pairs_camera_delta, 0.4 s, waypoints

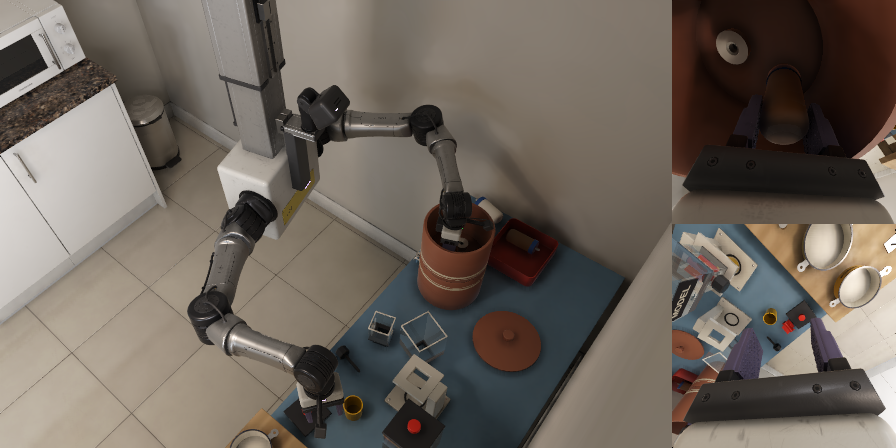R -28 427 1341, 8 72 69, -97 21 -11, 58. L 350 56 1778, 5 62 78, -31 76 -58, 48. Base. Camera 2432, -5 -62 -78

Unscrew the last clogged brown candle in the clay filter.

R: position x=+0 y=+1 z=+0 rotation rx=-0.8 ry=+0.1 rz=-0.1 | L: position x=+0 y=+0 z=+0 rotation rx=-2.6 ry=-33.9 rz=-42.8 grip=-10 | base forward=+0 left=+0 turn_left=+0.0
